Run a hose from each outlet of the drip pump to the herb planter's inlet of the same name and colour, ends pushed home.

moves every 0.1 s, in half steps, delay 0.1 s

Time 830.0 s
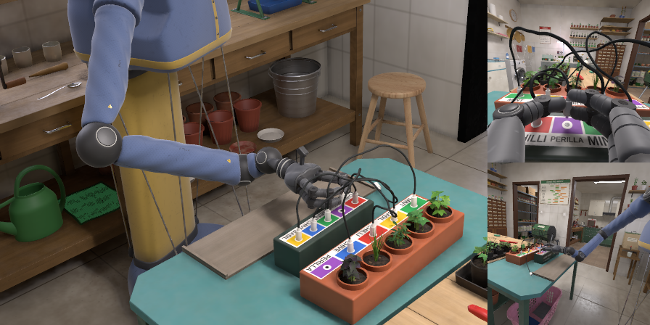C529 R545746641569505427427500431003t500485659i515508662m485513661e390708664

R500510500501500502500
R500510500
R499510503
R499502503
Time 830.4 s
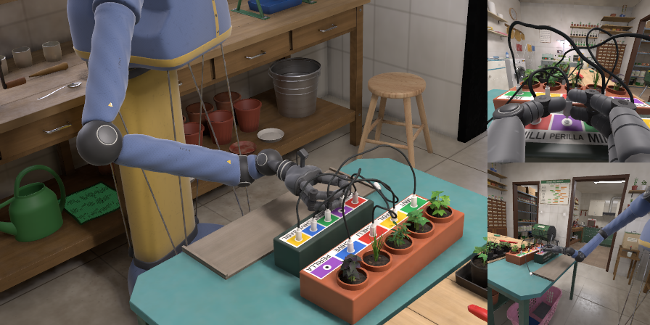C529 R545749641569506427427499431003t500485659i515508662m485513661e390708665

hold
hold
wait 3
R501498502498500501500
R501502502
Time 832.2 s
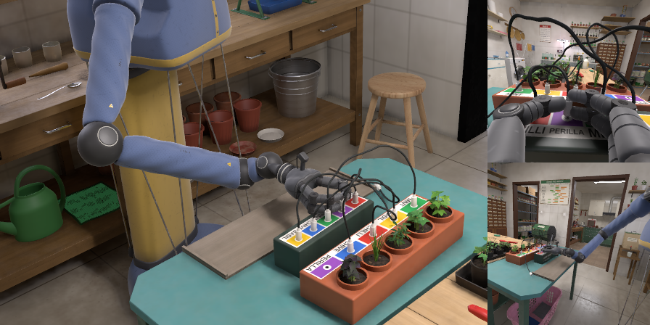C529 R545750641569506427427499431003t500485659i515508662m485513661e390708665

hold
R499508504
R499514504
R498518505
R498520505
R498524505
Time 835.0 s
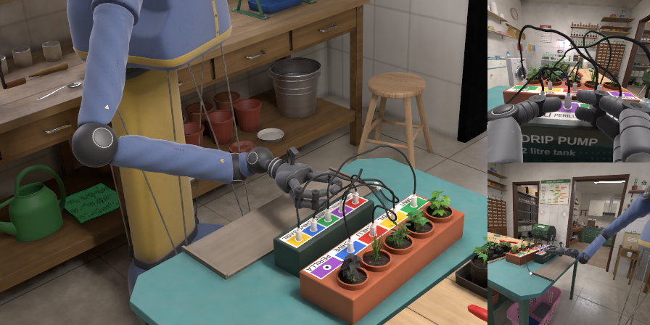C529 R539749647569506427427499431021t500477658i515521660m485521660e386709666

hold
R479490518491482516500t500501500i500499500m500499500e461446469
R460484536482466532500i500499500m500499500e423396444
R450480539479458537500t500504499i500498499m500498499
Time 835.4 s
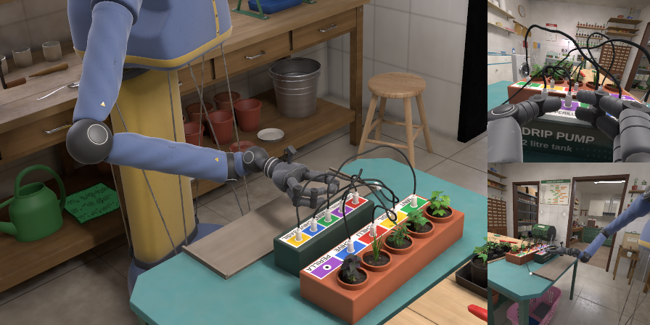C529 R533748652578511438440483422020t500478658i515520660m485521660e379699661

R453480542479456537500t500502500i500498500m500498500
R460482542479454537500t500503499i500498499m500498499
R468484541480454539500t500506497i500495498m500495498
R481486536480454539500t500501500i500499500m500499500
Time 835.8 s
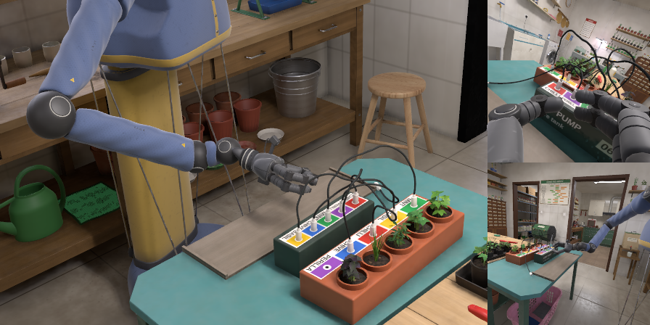C529 R527745660588523459470460413014t500482657i515518659m485518659e363674652

R494488532480454539500t500498501i500501501m500501501
R513492530480454539500i500502502m500502502
R526496527480454539500i500501501m500501501
R538498525480454539500
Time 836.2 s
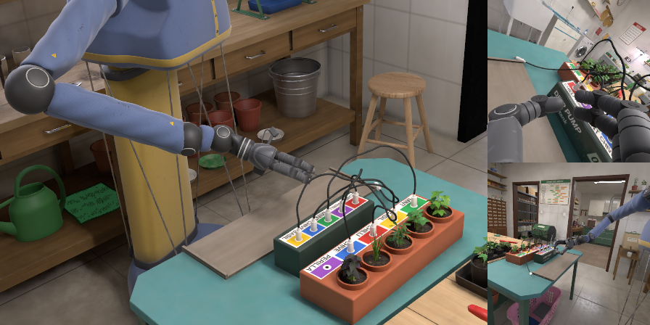C529 R529745667588543482511443418016t500480658i515519660m485519660e359659649

R546496522480454539500
R550496522481454541500e570482475
R550498521479456542500e588488473
R552496522479456542500
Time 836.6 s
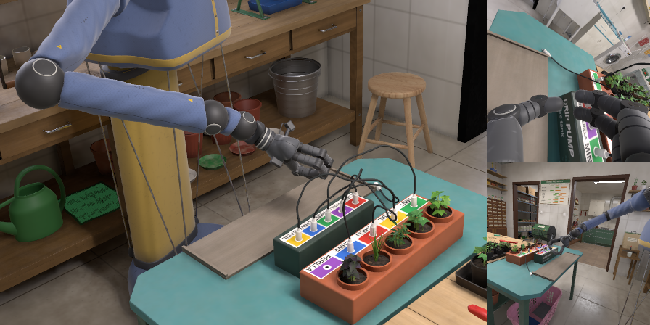C529 R540746672574567502555441441016t500480658i515518660m485519660e372656644

R553496524479456542500
R553498524479456542500
R554498526478456540500
R555498525478458540500
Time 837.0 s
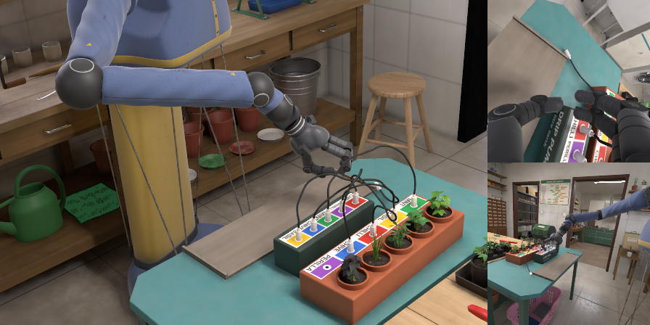C529 R549747676554584510581451468016t500480658i515518660m485519660e399656640

R554498526478458540500e680478504
R554496527478458540500
R554500527478460540500
R560512532479464535500e683458537
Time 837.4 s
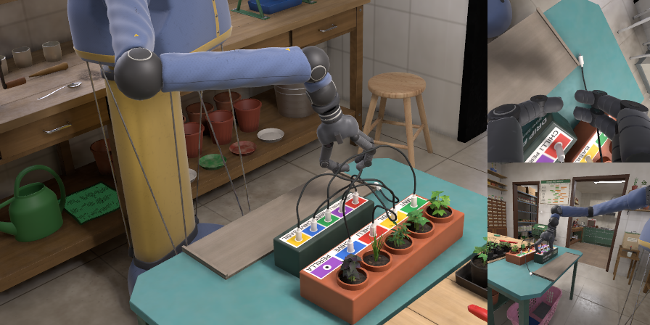C529 R560749681526596508596474502016t500480658i515518660m485519660e435651643

R567522534481468530500e674454547
R564532530486478520500e638480549
R555542529493490511500
R547546526497498503500
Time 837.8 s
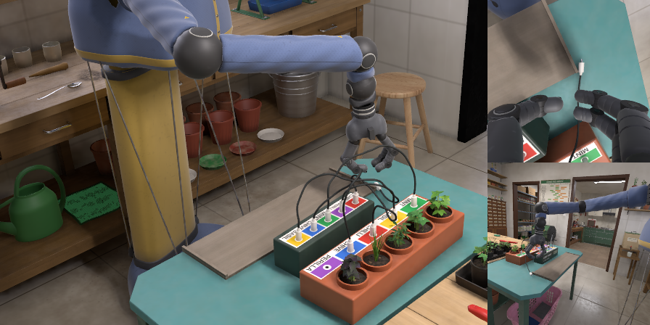C529 R574758688510599503597490520016t500480658i515518660m485519660e464647652

R547546526
R532532518
hold
R501498504
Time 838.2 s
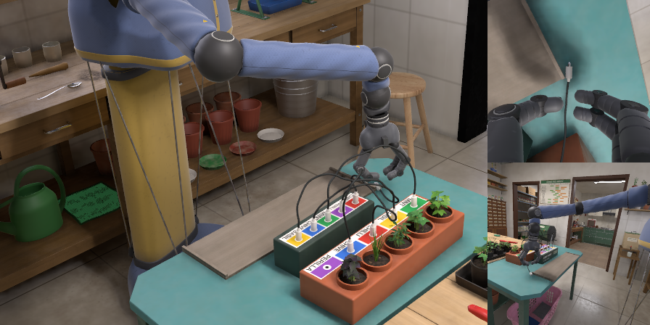C529 R580764691510600502597490520016t500480658i515518660m485519660e472651657

hold
hold
R501512502497498510500
R503532503495498521500e567492540
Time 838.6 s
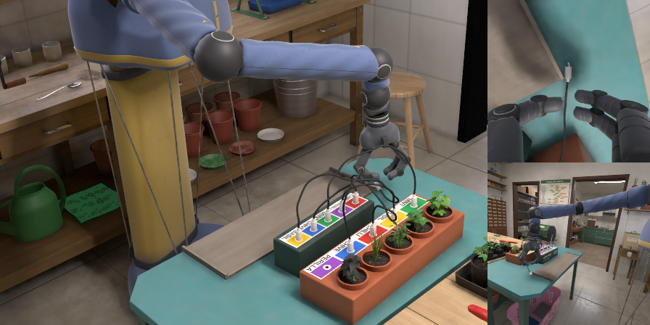C529 R580765691508600501598492521016t500480658i515518660m485519660e474651658

R504540505495498523500e581484548
R503536503494498519500e574478546
R498528501496498512500e552486534
R498520501e528494520
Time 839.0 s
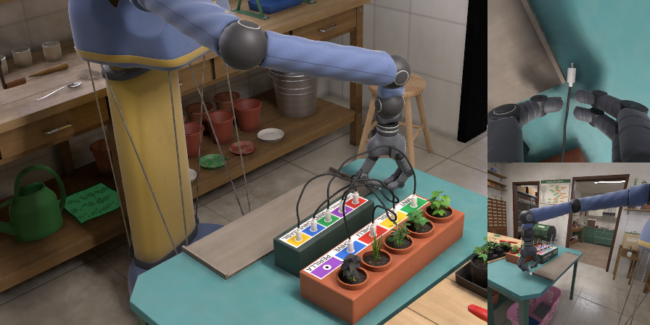C529 R580774691493600498597507522016t500480658i515518660m485519660e488647667

R498516501e517502511
R499516503e507512508
R499510503
hold
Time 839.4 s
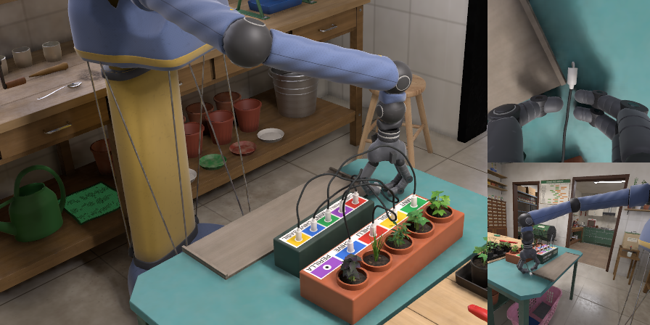C529 R580777690493600498597507522016t500480658i515518660m485519660e489648668

hold
hold
R499498503
R499500503t500505500i500496500m500496500
Ri500495500m500495500
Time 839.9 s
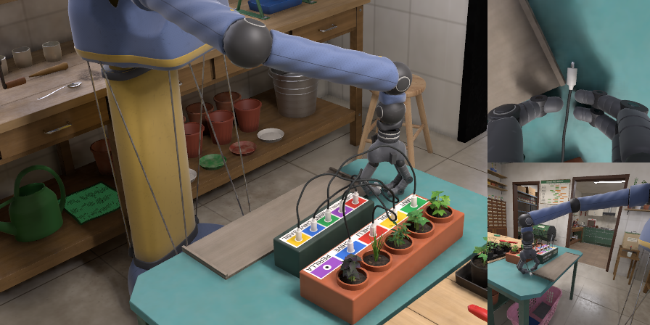C529 R580777690494600498597507522016t500480658i515518660m485519660e489648668

Rt500505500i500495500m500495500
Rt500504501i500495500m500495500
Ri500495500m500495500
Rt500503500i500495500m500495500
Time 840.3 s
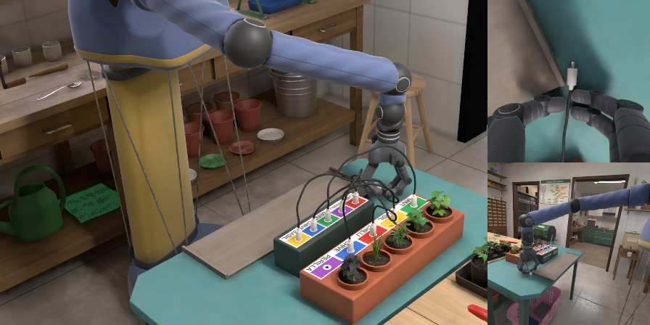C529 R580778690494600498597507522003t500486659i515512660m485512660e489648668

Rt500504500i500495500m500495500
Rt500505500i500495500m500495500
Ri500494500m500495500
Rt500501499i500494499m500494499
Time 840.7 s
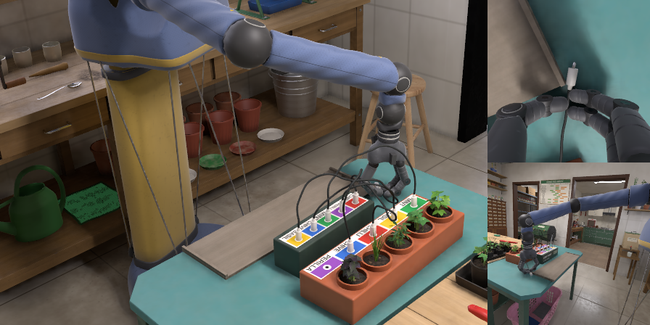C529 R580777690494600498597507522000t500488660i515509662m485508661e489648668

Rt500503498i500497498m500497498
Rt500506496i500495497m500496497
Rt500508495i500494496m500495496
Rm500495497
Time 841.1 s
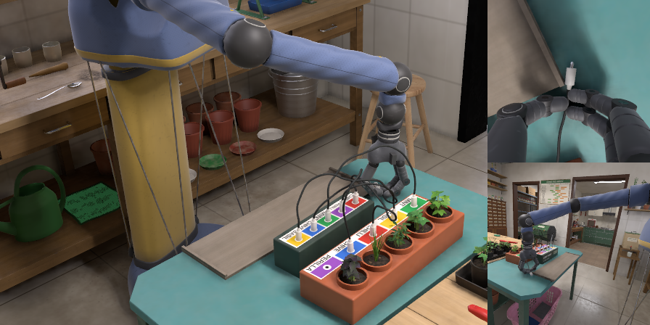C529 R580778690494600498597507522000t500488660i515508661m485507661e489648668

R499496503
R499492503
R499484503
R504474505
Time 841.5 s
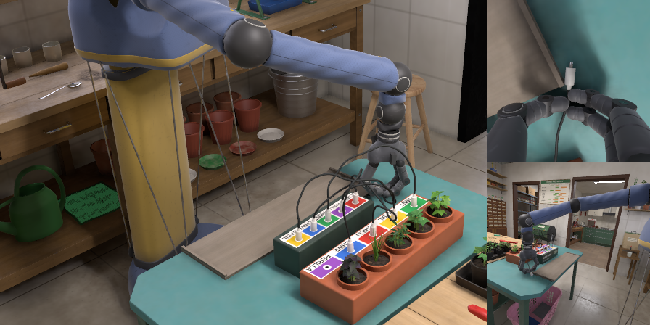C529 R580776691494600498597507522000t500489660i515508661m485507661e489647667

R508468510
R508466510
R507466508e517474507
R505476507e517476507
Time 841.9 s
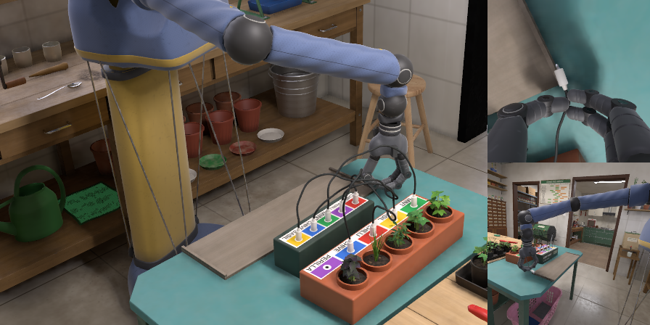C529 R581771692494600498597507522000t500489659i515507661m485507661e490643667

hold
R499498503501500502500
hold
hold
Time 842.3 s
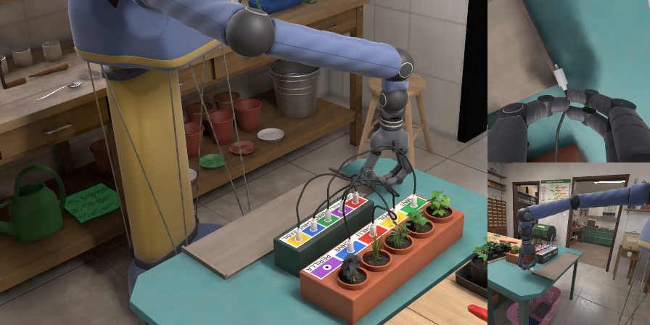C529 R582769692493600498597507522000t500489659i515507661m485507661e492641668

hold
R500462511500506500500e507464502
R498426520500512500500e511424500
R498410524498512501500e508412504
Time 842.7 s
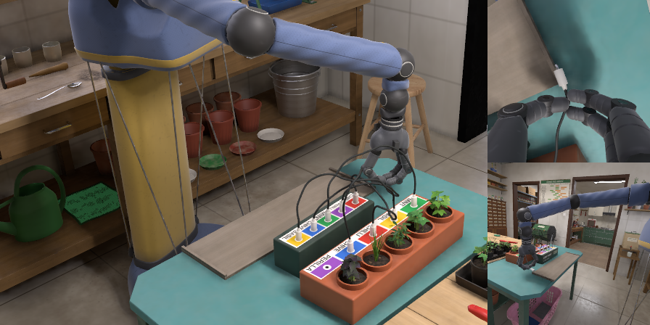C529 R582764693493600499598507519000t500489659i515507661m485507661e492633668

R496414525500512500500
R498414524500512500500
R493418524501512502500e505418507
R487418530501510502500e510392516
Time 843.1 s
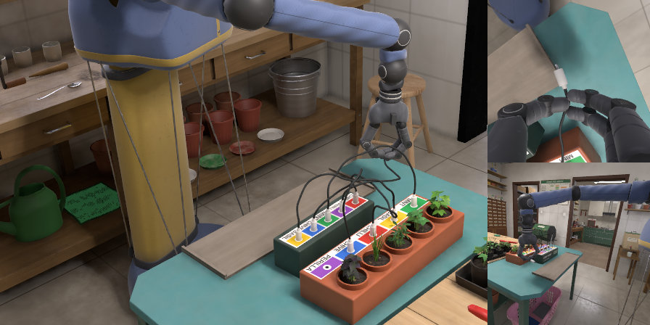C529 R581744699493600499599507509000t500489659i515507661m485507661e492617667

R477414538501508502500e496416506
R464422542e480448492
R451434543500500500500e472456487
R436452540496492499500e475440494
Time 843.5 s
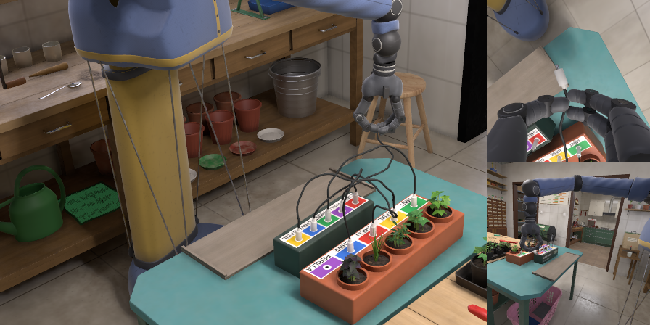C529 R575730706494600499600507505000t500489659i515507661m485507661e487601666

R421472534493488498500e466444489
R412494527492484496500e458470479
R409510519492480494500e456494473
R409518513490480495500e458502472
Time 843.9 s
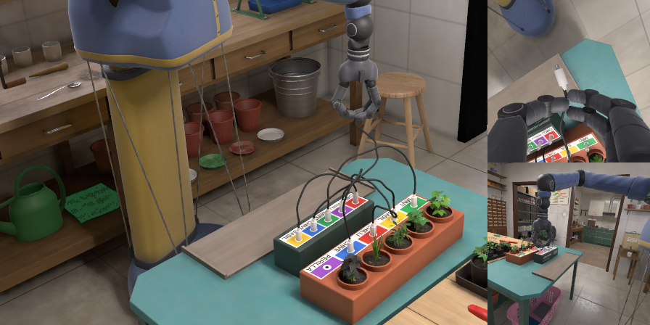C529 R558726712497600493599504515000t500489659i515507661m485507661e479593662

R409522513490480495500e461506474
R409524513490480495500e460522470
R415520513490480497500e462528471
R446512510
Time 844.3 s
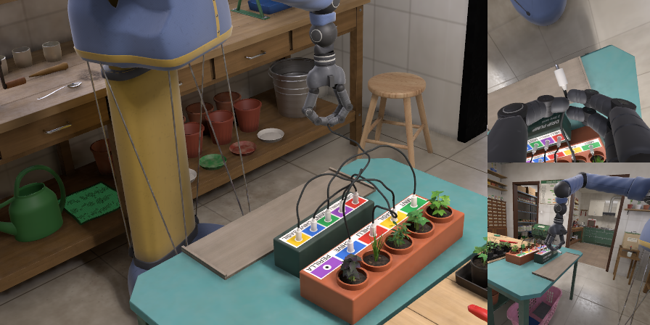C529 R537731714504599485595501532000t500489659i515507661m485507661e471596656

R482502504498496501500
hold
hold
hold
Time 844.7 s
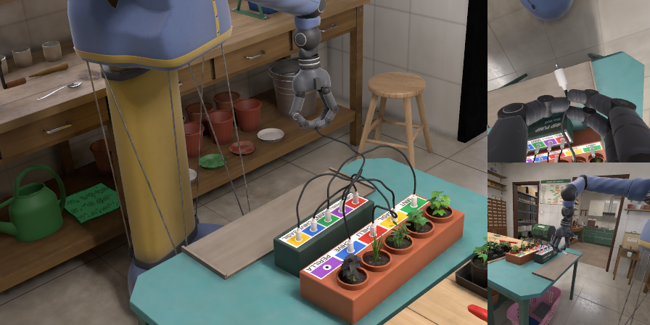C529 R535732714505599484594501534000t500489659i515507661m485507661e470596656

R499496503
R476502498497494497500
R437510490492484494500
R408518486487478494500e447512470
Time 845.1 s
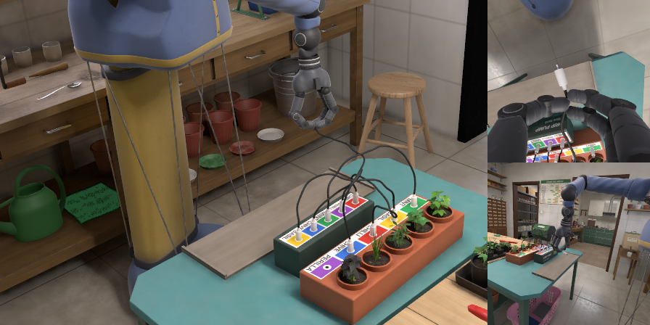C529 R529733713507598482592500539000t500489659i515507661m485507661e466597654

R401522484487476492500e440518468
R408530486487476492500e439530466
R416542485489478493500e443544469
R428554487490482495500e450554471
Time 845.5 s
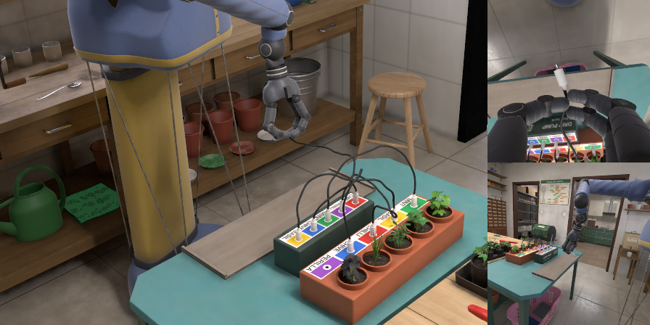C529 R509740709517595475584499554000t500489659i515507661m485507661e454602647

R440564487492486496500e455566476
R451570488493490498500e454568478
R456572488495492498500e452570479
R461572491495492498500e438586475
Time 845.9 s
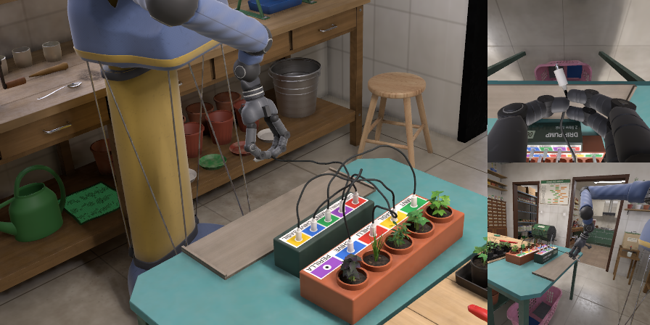C529 R499754706521594472579500561000t500489659i515507661m485507661e447616643

R471568491497492497500e420594477
R483566489497496497500e419596480
R493560487e419594486
R502552489e421586492
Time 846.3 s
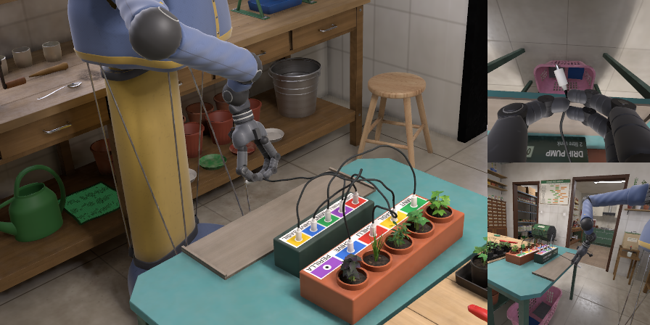C529 R494770702524593471577501564000t500489659i515507661m485507661e434636640

R503554490e435570495
R504540494t500504497i500497498m500497498
R504518499t500496499i500506499m500506499
R501506504t500487499i500515499m500515499
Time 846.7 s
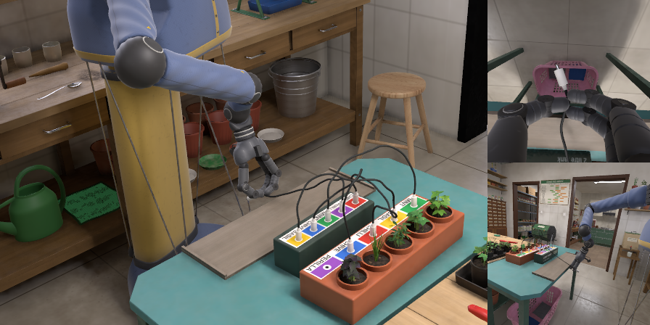C529 R494779700524593471577501564000t500489659i515507661m485507661e427646640

R496504508t500484501i500518500m500518500
R492510513t500487500
R487518517
R486532520i500503500
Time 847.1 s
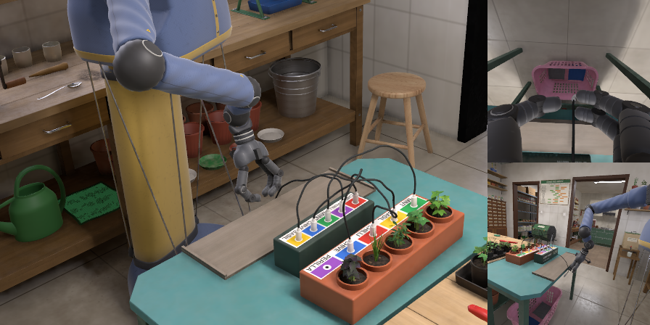C529 R493783702524593471577501564029t500474658i515525660m485525660e427649640

R486546520
R487560517e489538506
R491570512e489538506
R496556508
